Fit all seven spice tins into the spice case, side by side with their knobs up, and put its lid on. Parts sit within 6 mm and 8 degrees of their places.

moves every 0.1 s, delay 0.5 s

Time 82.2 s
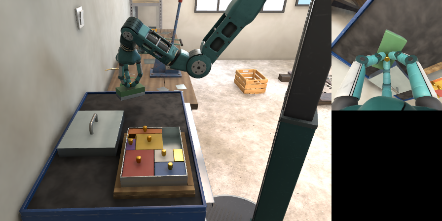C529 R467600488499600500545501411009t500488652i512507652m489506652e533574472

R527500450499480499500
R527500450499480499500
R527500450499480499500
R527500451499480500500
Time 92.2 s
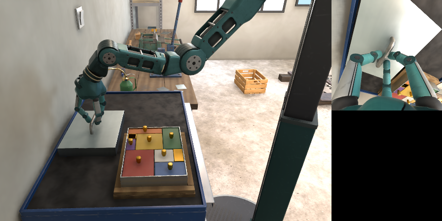C529 R442612435500600500600500502015t500478653i510506653m488507653e522564454

Rt500516493i480489486m517490487
Rt500517492i478487484m519489485
R500498500t500517492m519489486
R500490500
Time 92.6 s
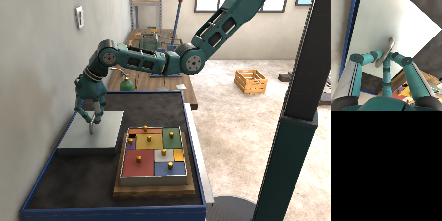C529 R442612435500600500600500502009t500478653i507504654m492504654e522564454

R501480499
R506466496
R514455491
R525457483
R536466476
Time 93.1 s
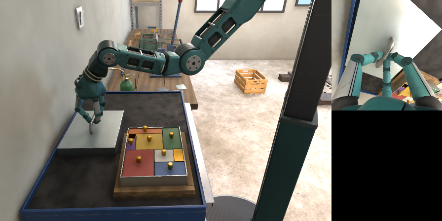C529 R442612435500600500600500502005t500480652i505503653m494503652e522564454

R542481471
R544493469
R544499470500499499500
R544500470
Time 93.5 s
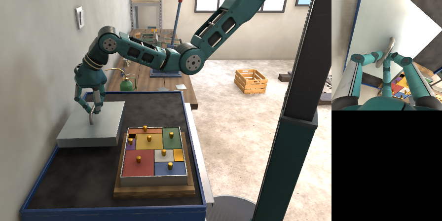C529 R445599434500600500600500502005t500480652i505503653m494503652e522564453

R544500470
R544499471
R543499471
R541501471500499500500
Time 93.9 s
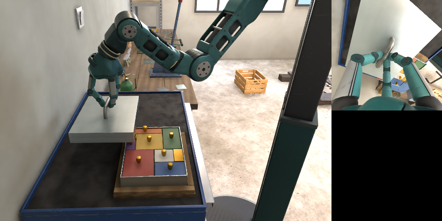C529 R462590422499600500600501502005t500480652i505503653m494503652e530568447

R534507477
R524511484
R513512492
R504509497
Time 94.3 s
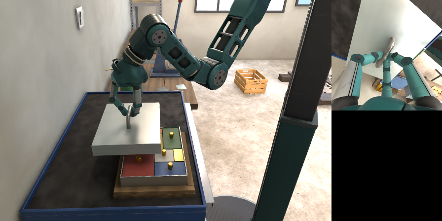C529 R480590409500600500600500503005t500480652i505503653m494503652e540573441

R500505500
hold
hold
hold
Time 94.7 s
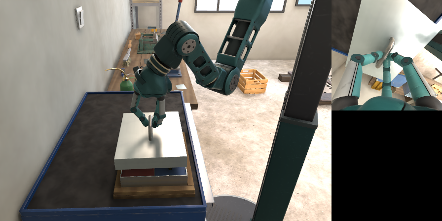C529 R495593399499600500600501504005t500480652i505503653m494503652e549576438

R501501500501500501500
R501503501501500502500
R501504501501500502500
R500504500
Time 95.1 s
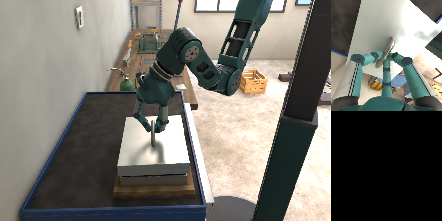C529 R496596398500600500600500504005t500480652i505503653m494503652e550577438

R500505500
R501505500
R501505500
R500505500
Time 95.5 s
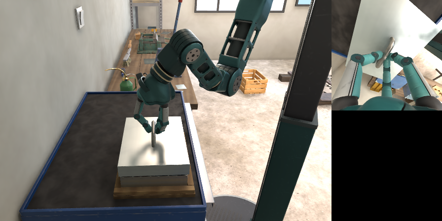C529 R496597398498600501600502504005t500480652i505503653m494503652e551577439

R500503500
hold
hold
R500500500
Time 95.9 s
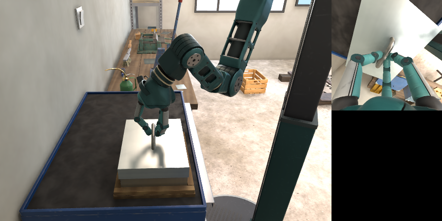C529 R496599398498600501600502504005t500480652i505503653m494503652e552578439

Rt500510495i488493491m510494492
Rt500500498i505503497m494503498
Rt500492500i518510500m483510501
Rt500491501i520511501m483510502
Ri517510501m486508502
Rt500498500i507504500m494503500
